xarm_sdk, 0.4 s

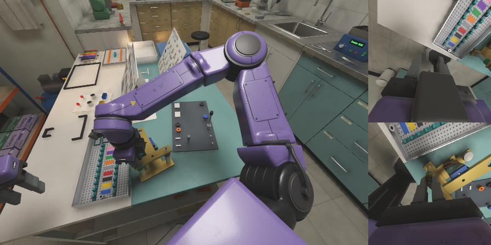R 389 -72 142, 0 0 -100, 78 -62 0, 16. L 454 187 201, 0 0 -100, -16 -99 0, 42. Base. Head -40 49. Camera 110 -50 600, 51 -42 -75, -64 -77 0
right.set_servo_cartesian([388.7, -71.8, 142.3, -179.9, 0.1, 51.5])
right.set_gripper_position(141)
left.set_servo_cartesian([453.7, 186.7, 201.0, -180.0, 0.1, -9.0])
left.set_gripper_position(377)
base.move(0.0, 0.0, 0.0)
head.move(-40.0, 48.7)

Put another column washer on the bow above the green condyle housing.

right.set_servo_cartesian([388.7, -71.7, 136.7, -179.9, 0.0, 51.5])
right.set_gripper_position(121)
left.set_servo_cartesian([453.6, 186.6, 201.0, -180.0, 0.1, -9.0])
base.move(-0.1, 0.1, 0.0)
head.move(-39.9, 48.7)
